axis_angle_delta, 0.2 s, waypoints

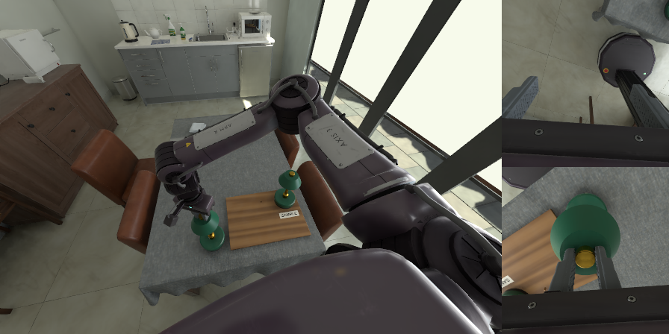R 433 12 254, 0 -1 -100, 66 75 -1, 23. L 291 417 577, 0 0 -100, 0 -100 0, 110. Base. Head -26 49. Camera 126 -30 808, 59 -29 -75, -43 -90 0

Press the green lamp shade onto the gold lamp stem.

right position: 0.1 0.0 -1.3; rotation: 0.65 -0.61 -0.45 0.6; gripper: 0.0
left position: 0.0 -0.2 0.1; rotation: 0.78 -0.58 -0.22 0.1
base: 0.0 0.0 0.0
